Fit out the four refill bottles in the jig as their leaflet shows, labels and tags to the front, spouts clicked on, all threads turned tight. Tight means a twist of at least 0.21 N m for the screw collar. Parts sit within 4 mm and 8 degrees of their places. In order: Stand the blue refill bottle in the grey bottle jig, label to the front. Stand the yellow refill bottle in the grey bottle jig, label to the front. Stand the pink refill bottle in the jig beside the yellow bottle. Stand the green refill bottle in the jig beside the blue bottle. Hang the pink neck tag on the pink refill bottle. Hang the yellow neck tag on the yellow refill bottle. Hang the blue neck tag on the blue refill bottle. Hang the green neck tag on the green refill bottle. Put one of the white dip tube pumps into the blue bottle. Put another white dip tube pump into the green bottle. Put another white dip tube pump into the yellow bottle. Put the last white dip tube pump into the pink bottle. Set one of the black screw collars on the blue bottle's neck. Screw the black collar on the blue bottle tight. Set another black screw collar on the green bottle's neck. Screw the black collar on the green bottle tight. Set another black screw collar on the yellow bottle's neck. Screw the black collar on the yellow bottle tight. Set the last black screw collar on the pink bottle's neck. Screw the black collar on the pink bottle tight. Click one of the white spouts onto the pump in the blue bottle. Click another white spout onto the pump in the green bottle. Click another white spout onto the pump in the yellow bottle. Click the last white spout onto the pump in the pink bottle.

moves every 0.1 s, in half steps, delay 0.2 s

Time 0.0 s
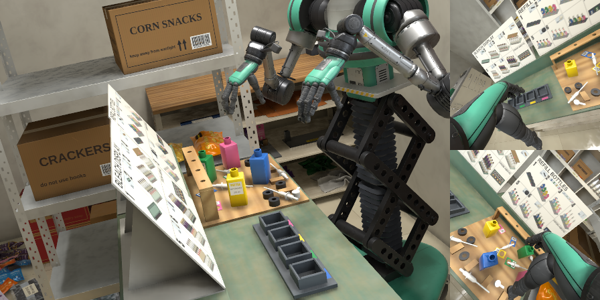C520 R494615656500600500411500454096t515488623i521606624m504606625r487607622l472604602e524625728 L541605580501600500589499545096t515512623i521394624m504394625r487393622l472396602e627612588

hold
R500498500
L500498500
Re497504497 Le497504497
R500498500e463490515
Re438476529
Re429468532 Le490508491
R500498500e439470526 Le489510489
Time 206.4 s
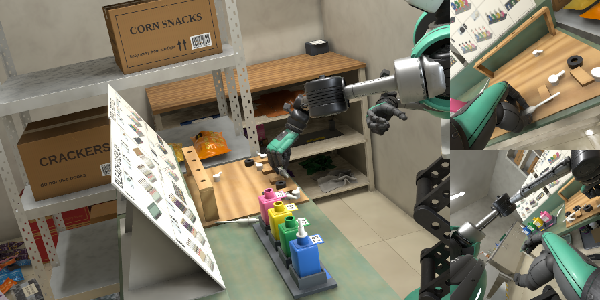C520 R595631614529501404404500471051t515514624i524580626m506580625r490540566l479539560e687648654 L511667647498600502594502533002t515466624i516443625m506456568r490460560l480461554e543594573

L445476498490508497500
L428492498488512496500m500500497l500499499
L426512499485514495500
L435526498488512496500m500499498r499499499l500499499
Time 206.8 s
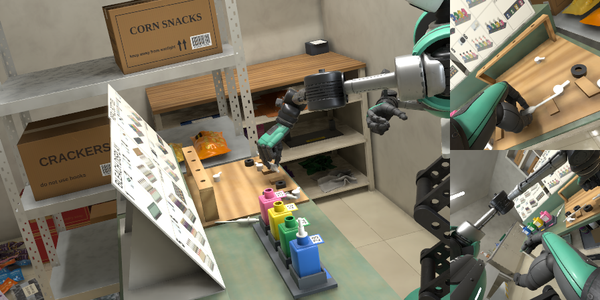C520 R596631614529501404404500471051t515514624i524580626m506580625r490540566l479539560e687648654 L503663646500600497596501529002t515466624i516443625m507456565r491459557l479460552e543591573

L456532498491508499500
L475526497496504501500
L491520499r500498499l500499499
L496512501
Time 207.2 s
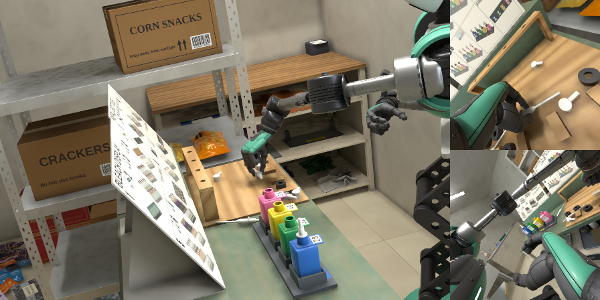C520 R595631614529501404404500471051t515514624i524580626m506580625r490540566l479539560e687648654 L492668645502599489598500522002t515466624i516443625m507455563r490458556l478459551e547595580

hold
L500502500
hold
hold
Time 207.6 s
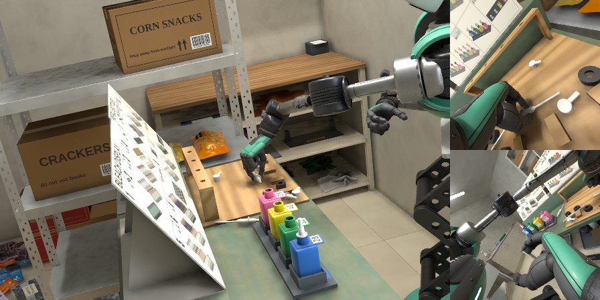C520 R595631614529501404404500471051t515514624i524580626m506580625r490540566l479539560e687648654 L491670645502599489598501522002t515466624i516443625m507455563r490457556l478458551e547596580

L499502498t501492497i501508497
Lt500501500i500501500
Li500499500
L502496499t500501500i500498500
L502492499t500501500i500498500
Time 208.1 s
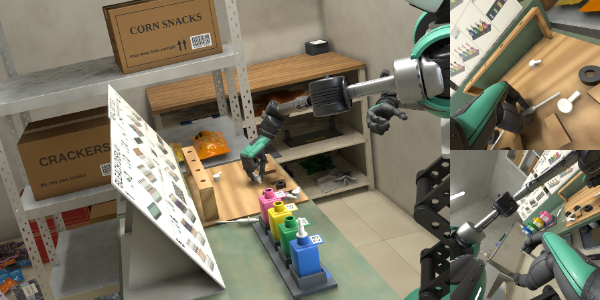C520 R595631614529501404404500471051t515514624i524580626m506580625r490540566l479539560e687648654 L491670645502599489598501522004t515468624i516442626m507455563r490457556l478458551e547597580

L500488500t500502500i499497500
L500482500504502500500t500508500i499490500m500501504r500502504l500501503
L502478499507502502500t500510500i499488500r500501503
L502478499507500502500t500508500m500501508r500502507l501502506
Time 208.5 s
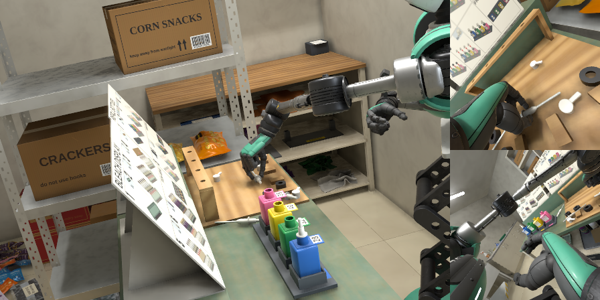C520 R595631614529501404404500471051t515514624i524580626m506580625r490540566l479539560e687648654 L491668645502599489598501522007t515470624i515439626m507455563r490457556l478458551e547596580

L500484500506500500500m500500505r500501504l500501503e493484488
L499492498504500500500m500500505r500500504l501502503
Lm500501503r500500502l501501503
L500498500m500500503r500500502
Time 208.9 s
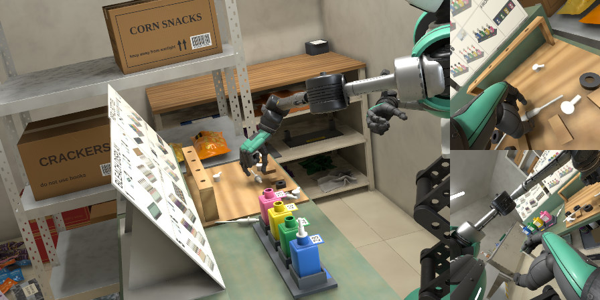C520 R595631614529501404404500471051t515514624i524580626m506580625r490540566l479539560e687648654 L491665645501600495598501521022t515479624i515428626m507456571r490459562l478460556e544593576

Lr500500502l500500502
Lr500500502
L501498497503500501500r500501501l500500501
L503498490510500503500r500501501
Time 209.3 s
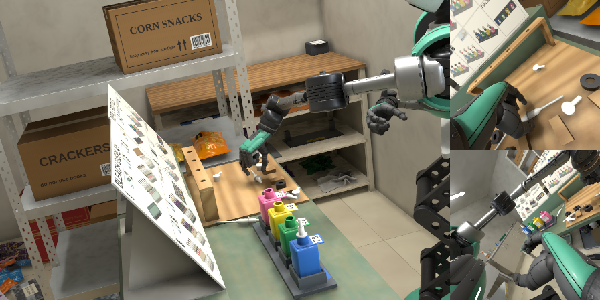C520 R595631614529501404404500471051t515514624i524580626m506580625r490540566l479539560e687648654 L491665645500600495598501521022t515479624i515428626m507456574r490459565l479461559e544593575

L503494480521500505500
L506492465535500508500
L508488456544498508500
L510488455549498509500
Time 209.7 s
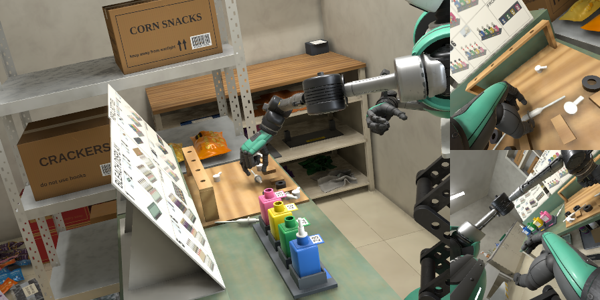C520 R595631614529501404404500471051t515514624i524580626m506580625r490540566l479539560e687648654 L491664643497600504598502521022t515479624i515428626m507456574r490460566l479461560e542592570

L509490462543500506500e493502402
L507494474530500505500
L505496485519500503500
hold
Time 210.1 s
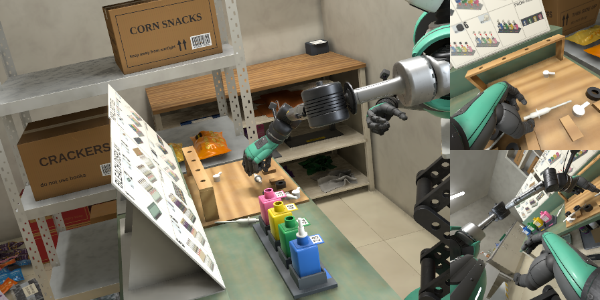C520 R595631614529501404404500471051t515514624i524580626m506580625r490540566l479539560e687648654 L493662635490593536597502522022t515479624i515428626m507456574r490460566l479461560e539591544

hold
hold
L500500500
L501504502t500497500i500504500
L499518509497504499500t500495500i500506500
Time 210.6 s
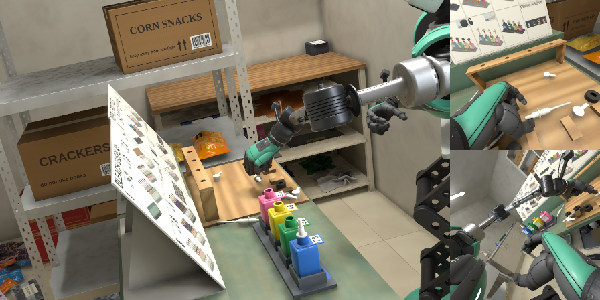C520 R595631614529501404404500471051t515514624i524580626m506580625r490540566l479539560e687648654 L493661635489591539597502522022t515479624i515428626m507456574r490460566l479461560e539592542

L498536518497506499500i500506500
L497540519t500496500i500506500
L500534515t500496500i500506500
L498518507i501506500
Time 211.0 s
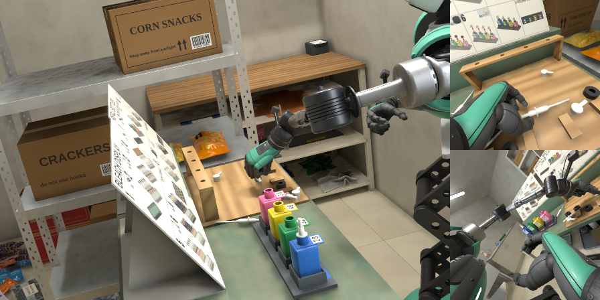C520 R595631614529501404404500471051t515514624i524580626m506580625r490540566l479539560e687648654 L493666637491592538598501520015t515475624i515433626m507456574r490460566l479461560e539594544

Lt500496500i501506500
Lt500496500i501506500
L500498500t500496500i500506500
Lt500496500i501506500
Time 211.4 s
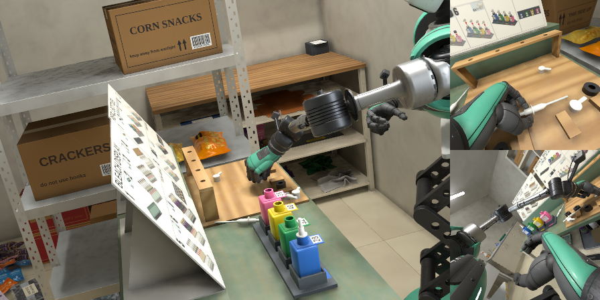C520 R595631614529501404404500471051t515514624i524580626m506580625r490540566l479539560e687648654 L493670639491592538598501520007t515470624i516441626m507456574r490460566l479461560e540597547

Lt500499500i500503499
Lt501493498i502508497r500500499l500500499
Lt501486495i502514494m500500497r500500497l501500497
Lt502482494i503517493
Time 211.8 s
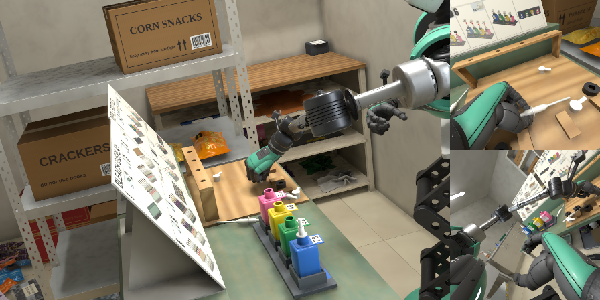C520 R595631614529501404404500471051t515514624i524580626m506580625r490540566l479539560e687648654 L493670639491592538598501520004t515469625i516444626m507456574r490460566l479461560e540597547

Lm500500497r500500497
Lt502483494i503517493m500500497r500500497l501500497
L500496500m500500497
L500490500m500500497r500500497
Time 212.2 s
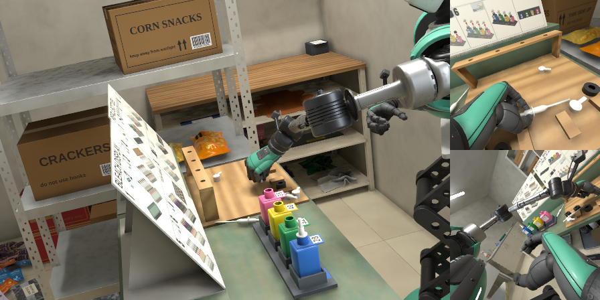C520 R595631614529501404404500471051t515514624i524580626m506580625r490540566l479539560e687648654 L493670639491592538598501520002t515468624i516445625m507456571r490460563l479461557e540597547

L501478497498502501500m500500497r500500497l500500498e498482494
L501466491497504499500e497472486
L503450480491512499500t503483495m500500497r500499497l500499498
L504436462484520498500
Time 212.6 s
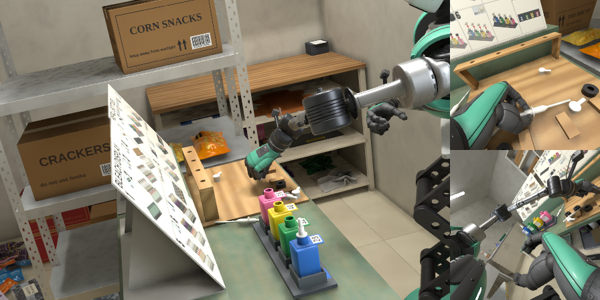C520 R595631614529501404404500471051t515514624i524580626m506580625r490540566l479539560e687648654 L493666638491592538598502518002t515467624i516445625m507456566r491460559l479461553e539594546

L505422442474532500500
L509416425466540501500m500499498r499499499l500499499
L511412414460548503500e517428424
L513410409459550505500e525432421
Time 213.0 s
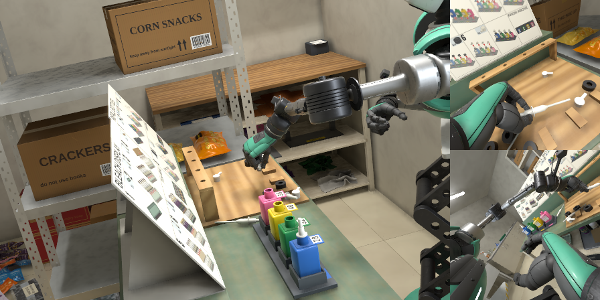C520 R595631614529501404404500471051t515514624i524580626m506580625r490540566l479539560e687648654 L494654629497596526600502503002t515467624i516445625m507456564r491459557l479460552e539586538

L515408408461552509500r500498499l500499500e532438423
L516412405459552512500
L516410405461550515500
L518414405462550519500
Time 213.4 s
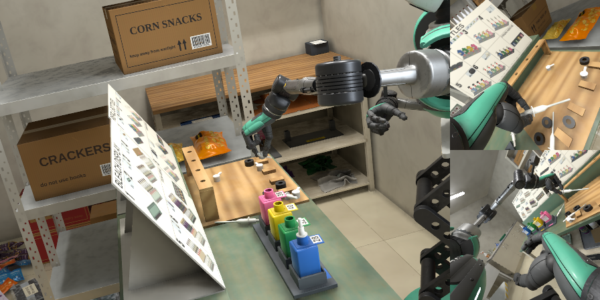C520 R595631614529501404404500471051t515514624i524580626m506580625r490540566l479539560e687647654 L497634608496600496593503464002t515467624i516445625m507455563r490457556l478459551e546571519

L519416402465552525500
L518424398467552526500
L519438391471550529500
L521456384471550531500
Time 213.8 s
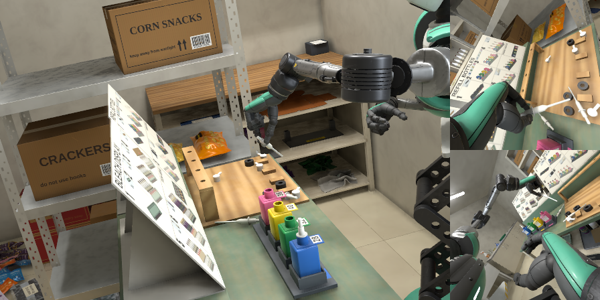C520 R595631614529501404404500471051t515514624i524580626m506580625r490540566l479539560e687647654 L500619590478595479577503437002t515467624i516445625m507455563r490457556l478459551e554568506

L522476375475550534500
L521490367478552537500e653608409
L520500365482550537500e666620435
L519504374488546535500e668604462
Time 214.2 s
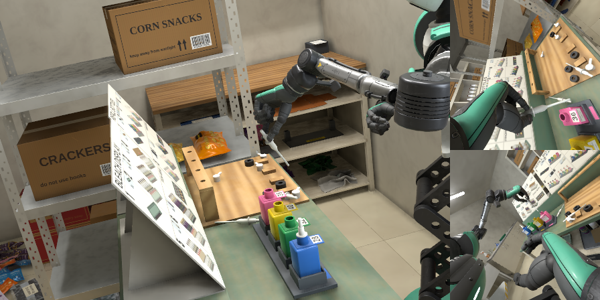C520 R595631614529501404404500471051t515514624i524580626m506580625r490540566l479539560e687647654 L504611566451583474550503414002t515467624i516445625m507455563r490457556l478459551e574578486

L518506381490542534500e659572484
L517508386494540533500e640562505
L516512388495538530500e613568520
L512510401498534529500
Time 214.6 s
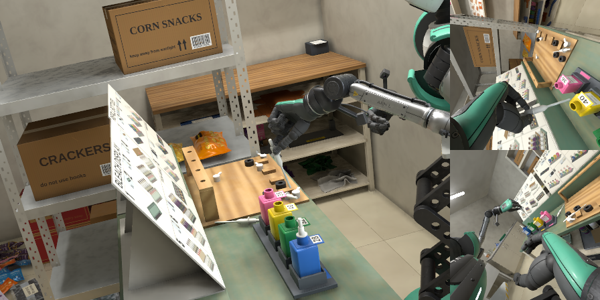C520 R596631614529501404404500471051t515514624i524580626m506580625r490540566l479539560e687648654 L508611542426566488519503402002t515467624i516445625m507455563r490457556l478459551e607599476

L510518416499530524500
L506518444500520517500
L501516470501512508500
L499510487
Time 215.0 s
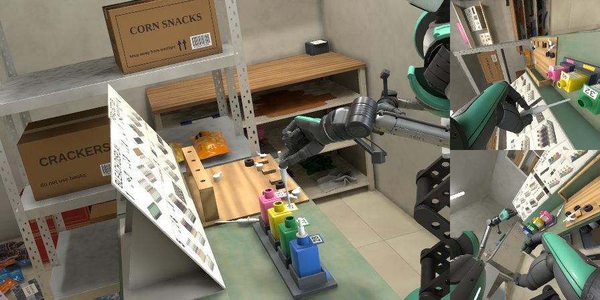C520 R596631614529501404404500471051t515514624i524580626m506580625r490540566l479539560e687648654 L510613525414551507494504400002t515467624i516445625m507455563r490457556l478459551e625611481

hold
hold
hold
L500502500
L498506501
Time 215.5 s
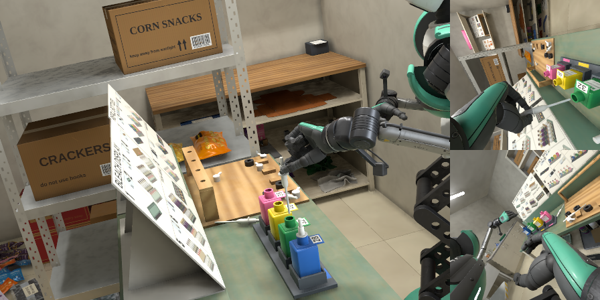C520 R596631614529501404404500471051t515514624i524580626m506580625r490540566l479539560e687648654 L510615523413549510491504401002t515467624i516445625m507455563r490457556l478459551e626614483

L498520501501500502500
L498534501
L500552500
L500564500
